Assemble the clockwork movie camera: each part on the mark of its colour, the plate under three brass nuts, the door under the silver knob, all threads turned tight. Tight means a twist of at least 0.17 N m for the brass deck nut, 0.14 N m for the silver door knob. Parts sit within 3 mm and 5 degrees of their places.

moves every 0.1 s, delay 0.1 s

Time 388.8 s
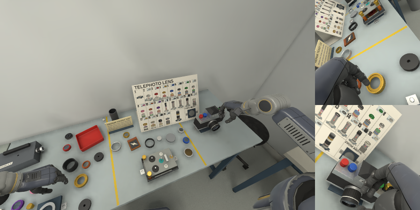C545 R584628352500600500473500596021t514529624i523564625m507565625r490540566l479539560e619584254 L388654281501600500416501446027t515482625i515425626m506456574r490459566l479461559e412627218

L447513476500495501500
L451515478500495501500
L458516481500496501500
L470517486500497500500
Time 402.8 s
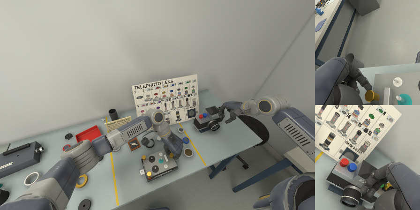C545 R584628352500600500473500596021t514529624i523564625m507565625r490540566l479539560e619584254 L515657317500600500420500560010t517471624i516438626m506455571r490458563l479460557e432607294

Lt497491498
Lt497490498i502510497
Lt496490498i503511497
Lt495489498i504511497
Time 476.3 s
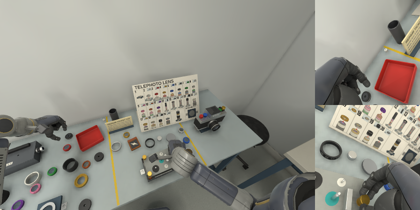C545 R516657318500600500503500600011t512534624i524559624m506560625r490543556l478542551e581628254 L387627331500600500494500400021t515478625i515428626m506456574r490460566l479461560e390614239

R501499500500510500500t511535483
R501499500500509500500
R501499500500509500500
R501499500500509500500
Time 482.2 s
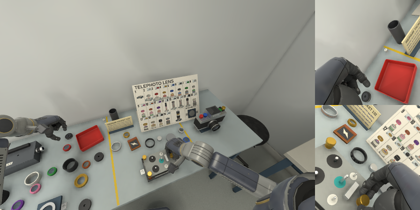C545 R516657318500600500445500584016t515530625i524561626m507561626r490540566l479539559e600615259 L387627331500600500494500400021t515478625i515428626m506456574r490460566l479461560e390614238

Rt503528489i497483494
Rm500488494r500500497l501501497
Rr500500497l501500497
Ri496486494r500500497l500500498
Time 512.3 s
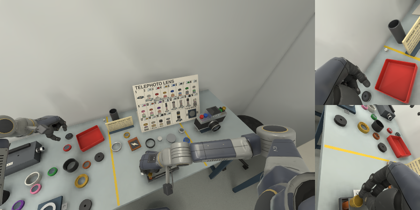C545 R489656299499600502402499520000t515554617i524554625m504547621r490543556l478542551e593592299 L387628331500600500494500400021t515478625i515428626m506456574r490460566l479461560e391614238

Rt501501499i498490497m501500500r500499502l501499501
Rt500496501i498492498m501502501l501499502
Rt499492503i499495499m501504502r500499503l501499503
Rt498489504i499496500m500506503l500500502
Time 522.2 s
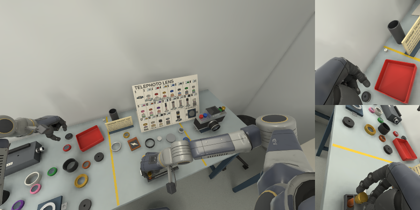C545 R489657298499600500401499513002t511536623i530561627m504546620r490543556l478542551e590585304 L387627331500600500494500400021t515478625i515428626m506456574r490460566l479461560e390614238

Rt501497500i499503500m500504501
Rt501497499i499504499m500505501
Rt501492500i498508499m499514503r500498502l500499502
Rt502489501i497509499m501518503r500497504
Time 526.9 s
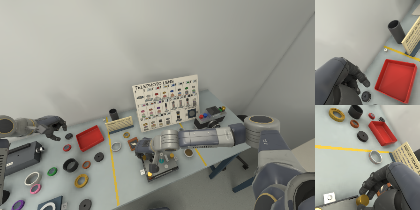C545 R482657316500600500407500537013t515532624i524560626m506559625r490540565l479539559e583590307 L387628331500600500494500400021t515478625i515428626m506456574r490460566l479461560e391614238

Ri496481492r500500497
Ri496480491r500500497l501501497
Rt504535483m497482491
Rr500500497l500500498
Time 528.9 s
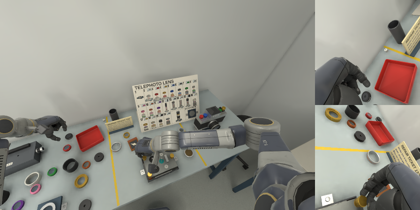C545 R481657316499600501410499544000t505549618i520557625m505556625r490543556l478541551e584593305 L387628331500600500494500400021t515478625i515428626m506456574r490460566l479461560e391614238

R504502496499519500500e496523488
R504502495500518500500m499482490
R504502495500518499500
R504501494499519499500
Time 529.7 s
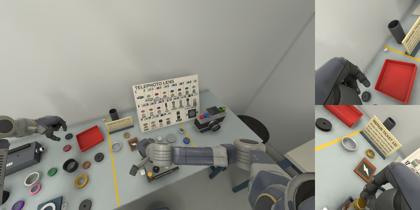C545 R482657317499600501441499580000t508552618i520555626m508557626r490543556l478541551e578609296 L387628330500600500494500400021t515478625i515428626m506456574r490460566l479461560e391614237

hold
Ri497479490
R503502493499502500500t510518490m497477488
R504502493499506500500i494481491
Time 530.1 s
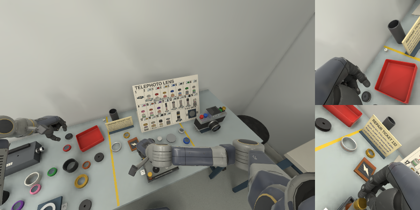C545 R481657316499600501442499582000t510555617i525551625m507559627r490543556l478541551e577610296 L387628330500600500494500400021t515478625i515428626m506456574r490460566l479461560e391614237

R505502494499508499500t509517490
R506502497500509499500i494484493m497475486e492505499
R507502499500510499500i495488494
R507503500500510498500
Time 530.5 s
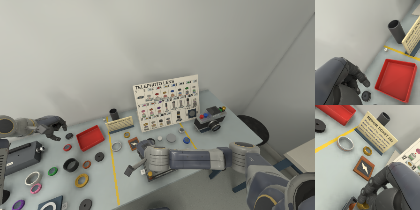C545 R481656315498600501453499588000t511557617i522544622m507560628r490543556l478541551e574613296 L387628331500600500494500400021t515478625i515428626m506456574r490460566l479461560e391614238

R508503501500510498500m498474485r499500500
R508503500500510499500
R508503500500508499500
hold
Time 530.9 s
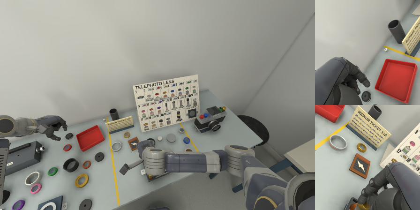C545 R481656315498600501463499593000t511558616i521543622m507560628r490543556l478541551e572615294 L387628331500600500494500400021t515478625i515428626m506456574r490460566l479461560e392614238

R508503500500502498500
hold
R502499499500500500500t507510494i498493496m498476487r500501498l500501499
Rt506503499i499497499m498480490l500501498
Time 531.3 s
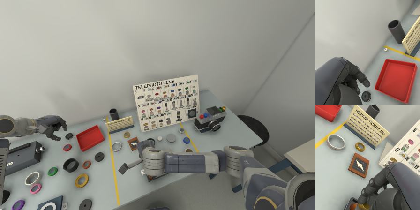C545 R480656316498600501465499594000t511558616i521542621m507560628r490543556l478542550e570616294 L387628331500600500494500400021t515478625i515428626m506456574r490460566l479461560e391614238

Rt504496504i501502501m499484493r500501498
Rt504488506i502506502m501489495r500501498l500501498
Rt503486506i502506501m504491496r500501500l500500501
R501500499500500500500t502490505i501504501m501489495r500499503l501499503
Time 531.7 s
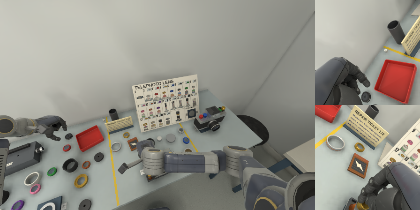C545 R480656316498600501465498594000t513555618i523545622m506560629r490544554l477543548e569616294 L387627331500600500494500400021t515478625i515428626m506456574r490460566l479461560e391614238

Rt503503499i499497499m499482491r500498505l501498505
R501500498t505515491i497490496m498476487r500499503l501499503
Rt506519488i496489495m498475485l501500501
Ri497488494m498474485r500501499l500501499
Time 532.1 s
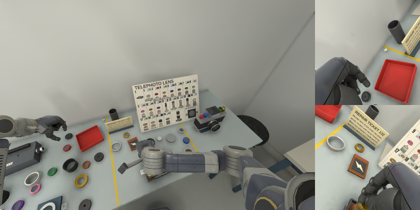C545 R479656316497600501464498593000t512555618i520545623m507559628r490542558l478541553e569616294 L387627331500600500494500400021t515478625i515428626m506456574r490460566l479461560e391614238

Rr500501498
Ri497491495l500500499
Rt506517490i498492495
R501499499
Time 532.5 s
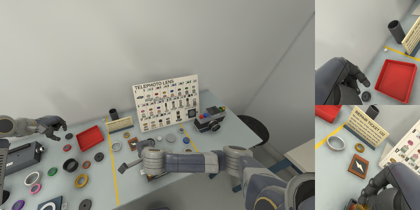C545 R480656316497600501464498593000t512556618i521542622m506559628r490543556l478542551e569616294 L387627331500600500494500400021t515478625i515428626m506456574r490460566l479461560e391614238

Ri499492494
Rt506516491
Ri501492494
Rm499475486
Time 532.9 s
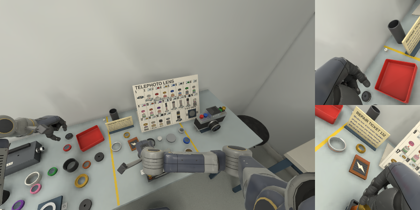C545 R480656316497600501464498593000t509555618i519541619m506558628r490543556l478542551e570616294 L387628331500600500494500400021t515478625i515428626m506456574r490460566l479461560e391614238

Rt507517490i503493496
Rt506517489i503493497
R501500498m498477488
Rt504511493i505498499m499482490r500499501l500500501
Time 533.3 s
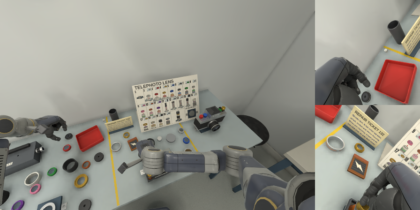C545 R480656316497600501464498593000t509555618i519541619m506558628r490543556l478542551e569616294 L387627331500600500494500400021t515478625i515428626m506456574r490460566l479461560e390614238

Rt502492503i508509503m499498497r500500503l501499504
Rt499473506i508525505m499513500r500498508l501498507
Rt498468507i507526505m502515500r500498505l500499504
Rt499467507i502519503m501511499r500499503
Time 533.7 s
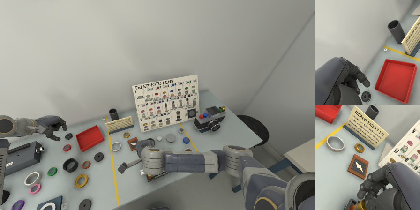C545 R479655316497600501465498593007t510543620i528561624m506568628r490541563l478540557e569616294 L387627331500600500494500400021t515478625i515428626m506456574r490460566l479461560e391614238

Rt503472505i500509501r500500502l500500502
Rt505478503r500500502
Rt503498500i498502500m500499499r500500502
Rt501506499i497500500
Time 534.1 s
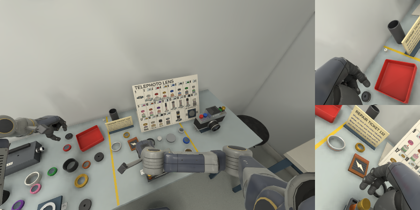C545 R480656316498600501464499593040t513516625i528570625m506571626r490541565l478540559e569616294 L387627331500600500494500400021t515478625i515428626m506456574r490460566l479461560e390614238

Rr500499501l501499501
hold
Ri499500500r500499501
Rt501501500
hold
R502498499
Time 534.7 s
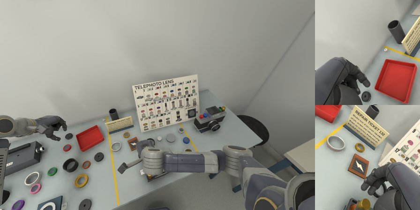C545 R480656316498600501465499593032t514523624i524570625m506571626r490540566l479539560e569616294 L387627331500600500494500400021t515478625i515428626m506456574r490460566l479461560e390614238

R503497498t501501500i499500500
R503497498500495500500
R503497499500487499500
R503497499500477499500
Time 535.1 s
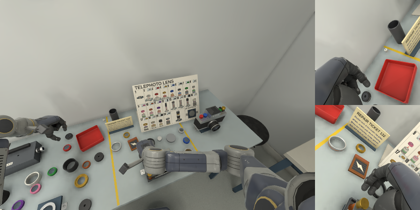C545 R480655316498600501456499590032t515524624i524570625m506571626r490540566l479539560e572614295 L387627331500600500494500400021t515478625i515428626m506456574r490460566l479461560e391614238

R503497499500469499500e526472514
R503497499500465499500
R503497499500464499500
R503497499500469500500
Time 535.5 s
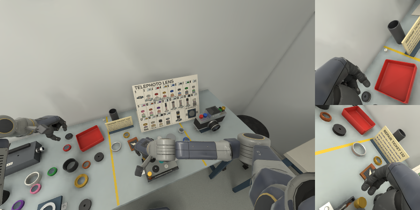C545 R481654315500600500418500557032t515524624i524570625m506571626r490540566l479539560e582600302 L387627331500600500494500400021t515478625i515428626m506456574r490460566l479461560e390614238

R502497499499477500500e507467516
R502498500500487500500
R501499499500495500500
hold
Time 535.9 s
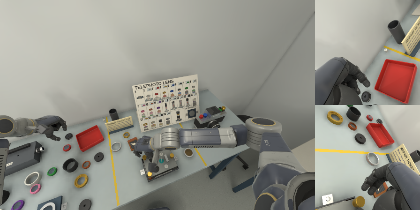C545 R482653315501600500407501537032t515524624i524570625m506571626r490540566l479539560e584591306 L387627331500600500494500400021t515478625i515428626m506456574r490460566l479461560e390614238

hold
R501503500
R500507501
R500510500
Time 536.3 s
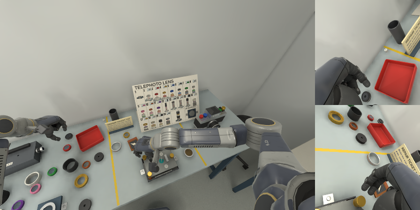C545 R482654316501600500407501537032t515524624i524570625m506571626r490540566l479539560e584591306 L387627331500600500494500400021t515478625i515428626m506456574r490460566l479461560e390614238

R501509499
R501505499
hold
hold
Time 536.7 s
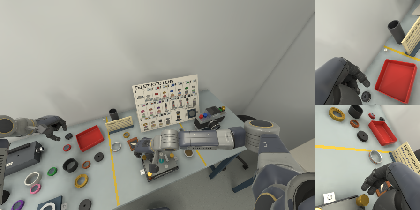C545 R481657316501600500407501537032t515524624i524570625m506571626r490540566l479539560e583593305 L387627331500600500494500400021t515478625i515428626m506456574r490460566l479461560e390614238

hold
Rt500505500i500496500m500494499
hold
Ri500496500m500494500
Rt500504500i500496500m500495500
Rt500504500i500496500m500496500
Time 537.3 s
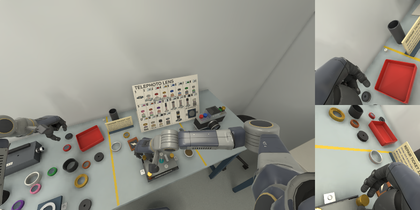C545 R481657316501600500407501537022t515529624i524566625m506564625r490540566l479539560e583593305 L387627331500600500494500400021t515478625i515428626m506456574r490460566l479461560e390614238

Rt500504500i500496500m500495500
Rt500499500i500496500m500495500
Ri500496500m501500500
R501500499i500498500m500501499
Rt501516496i499495498m500493497r500500499l500501499
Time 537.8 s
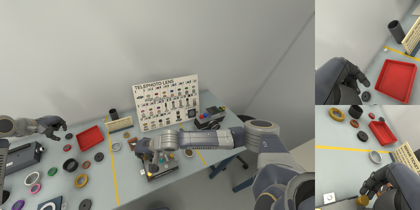C545 R481657316501600500407500537017t515529625i524561625m507561626r490540566l479539560e583593305 L387627331500600500494500400021t515478625i515428626m506456574r490460566l479461560e390614238

Rt503529490i498489496m499486494r500500497l500500497
Ri498488495m499486494l501500497
Rt503526490r500500497l501500497
Ri498487495m499487494r500500497l501501497
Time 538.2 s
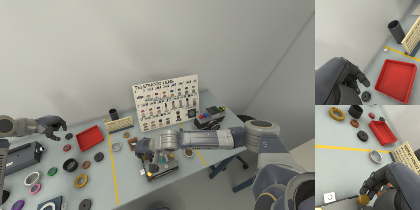C545 R482657316501600500407501537012t515532624i524560625m506559625r490540563l479539557e583593305 L387627331500600500494500400021t515478625i515428626m506456574r490460566l479461560e390614238

Rr500500497
Rr500500497l500500498
Rr500500497l500500498
hold
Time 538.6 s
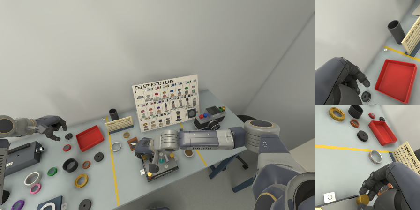C545 R482657316501600500407501537012t515533624i524560625m505558625r490540559l479540554e583593305 L387627331500600500494500400021t515478625i515428626m506456574r490460566l479461560e390614238

hold
Rr500501498l500501499
hold
hold
Rr499501499l500501499
hold
hold
Rr500502499
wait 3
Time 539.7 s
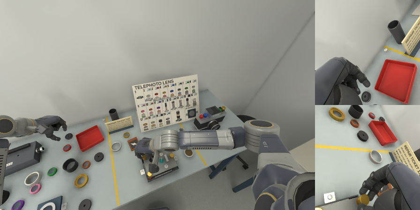C545 R482657316501600500407501537012t515533624i524560625m505558625r490543556l478542551e583593305 L387627331500600500494500400021t515478625i515428626m506456574r490460566l479461560e390614238

R500499499500501500500
R500500499500508500500
R500500499500515500500
R501499499500518500500t503529487i497486494m500487493
R500499499501518500500t504533485i496484494m500485493e494520489
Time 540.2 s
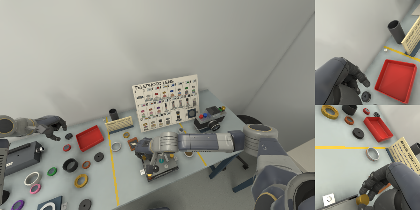C545 R481657316501600499414501550012t515533624i524560625m505558625r490543556l478542551e582600301 L387627331500600500494500400021t515478625i515428626m506456574r490460566l479461560e390614238

R500500499501518500500t504535482i496482492m500483491
R500499499500519501500
R500499499500519501500
R500499497500517500500t506537483i497483493
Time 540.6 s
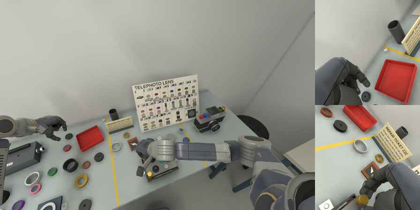C545 R482658316500600500431500572012t513532624i524559625m511559625r490543556l478542551e579609296 L387628331500600500494500400021t515478625i515428626m506456574r490460566l479461560e390614238

R500499497500511500500
hold
Rt511536483i496485494m494482491
hold
